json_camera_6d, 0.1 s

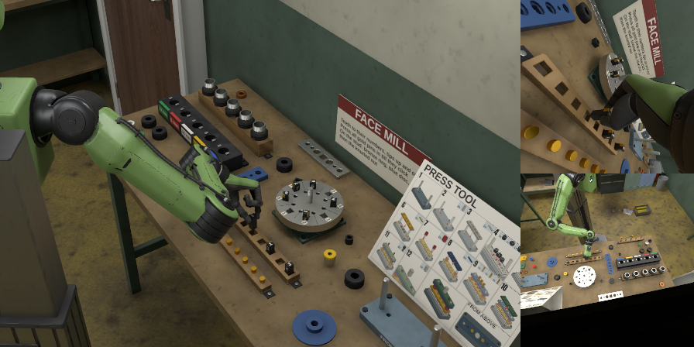R -22 114 1770, 30 93 20, 84 -36 42, 2, tips 15 35 124, 15 61 125, 6 44 66, -10 41 58. Base. Camera 2063, -1 -78 -62
{"arm": {"position": [-0.022, 0.114, 1.770], "rotation": [-0.459, -0.044, 0.887, 0.836, -0.358, 0.415], "gripper": 0.002, "thumb": [0.015, 0.035, 0.124], "index": [0.015, 0.061, 0.125], "middle": [0.006, 0.044, 0.066], "ring": [-0.010, 0.041, 0.058]}, "base": [0.000, 0.000, 0.000]}

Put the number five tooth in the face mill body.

{"arm": {"position": [-0.014, 0.072, 1.753], "rotation": [-0.424, 0.004, 0.906, 0.829, -0.401, 0.390], "gripper": 0.000, "thumb": [0.016, 0.049, 0.120], "index": [0.017, 0.048, 0.121], "middle": [0.006, 0.044, 0.063], "ring": [-0.010, 0.042, 0.057]}, "base": [0.000, 0.000, 0.000]}
